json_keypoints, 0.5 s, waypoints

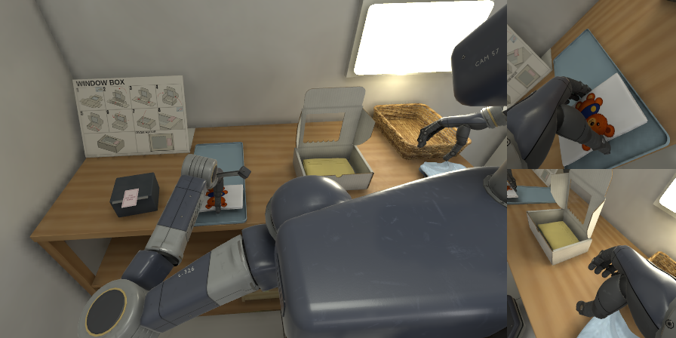R 441 -274 941, -13 32 -94, 82 57 8, 60, tips 15 9 125, 21 84 125, 5 84 126, -13 85 122, -28 87 109. L 412 386 822, 0 0 -100, -100 0 0, 94, tips 15 6 125, 21 -104 125, 4 -102 126, -12 -104 122, -28 -98 105. Base. Camera -138 299 1400, 76 -3 -65, -6 -100 -2
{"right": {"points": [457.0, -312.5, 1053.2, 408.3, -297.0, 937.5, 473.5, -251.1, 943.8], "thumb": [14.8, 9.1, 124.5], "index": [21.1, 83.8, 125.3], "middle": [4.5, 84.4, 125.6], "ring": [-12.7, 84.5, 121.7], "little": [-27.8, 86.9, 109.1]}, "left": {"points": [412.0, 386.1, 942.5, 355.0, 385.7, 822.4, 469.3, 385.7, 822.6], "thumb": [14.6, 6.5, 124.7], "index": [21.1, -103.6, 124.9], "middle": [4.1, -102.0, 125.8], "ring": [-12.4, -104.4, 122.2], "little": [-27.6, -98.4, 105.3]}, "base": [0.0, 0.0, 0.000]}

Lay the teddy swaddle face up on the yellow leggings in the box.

{"right": {"points": [456.5, -312.9, 1053.3, 407.8, -297.4, 937.6, 473.1, -251.3, 944.1], "thumb": [14.9, 9.0, 124.5], "index": [21.1, 84.0, 125.3], "ring": [-12.9, 84.5, 121.5]}, "left": {"points": [422.7, 342.3, 1009.8, 375.6, 342.0, 889.7, 470.2, 341.9, 889.9], "thumb": [15.6, -8.0, 126.8], "index": [20.9, -94.3, 127.3], "middle": [4.1, -97.8, 126.3], "ring": [-12.5, -104.2, 122.2], "little": [-27.7, -98.4, 105.3]}}
